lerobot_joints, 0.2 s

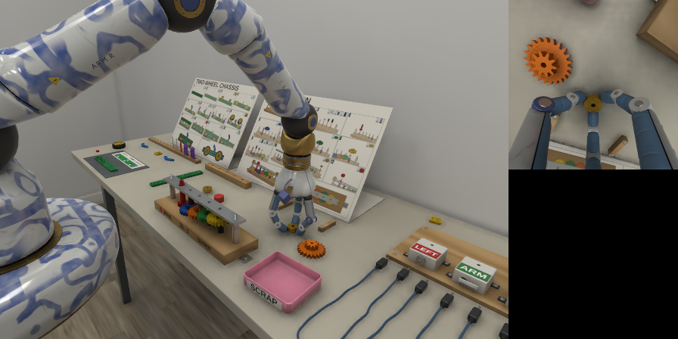R joints 27 53 19 87 -22 45 -86, 573 -131 16, 0 0 -100, 5 100 0, 28, tips 0 -22 146, 19 11 146, -20 11 146. Torso joints 536. Base. Camera 65 -557 415, 62 69 -37, 74 -67 1
{"j1.pos": 27.3, "j2.pos": 52.6, "j3.pos": 19.4, "j4.pos": 86.7, "j5.pos": -21.9, "j6.pos": 44.6, "j7.pos": -86.3, "grip.pos": 20, "thumb_x.pos": 0.0, "thumb_y.pos": -22.4, "thumb_z.pos": 146.2, "index_x.pos": 18.6, "index_y.pos": 10.6, "index_z.pos": 145.9, "middle_x.pos": -19.5, "middle_y.pos": 11.1, "middle_z.pos": 146.5, "t1.pos": 536.1, "forward.pos": 0.0, "left.pos": 0.0, "turn_left.pos": 0.0}

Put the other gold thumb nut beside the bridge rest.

{"j1.pos": 27.6, "j2.pos": 50.6, "j3.pos": 19.8, "j4.pos": 87.0, "j5.pos": -21.2, "j6.pos": 46.2, "j7.pos": -86.2, "grip.pos": 36, "thumb_x.pos": 0.0, "thumb_y.pos": -35.1, "thumb_z.pos": 146.2, "index_x.pos": 30.2, "index_y.pos": 17.8, "index_z.pos": 146.3, "middle_x.pos": -30.7, "middle_y.pos": 17.7, "middle_z.pos": 146.5, "t1.pos": 536.3, "forward.pos": 0.0, "left.pos": 0.0, "turn_left.pos": 0.0}
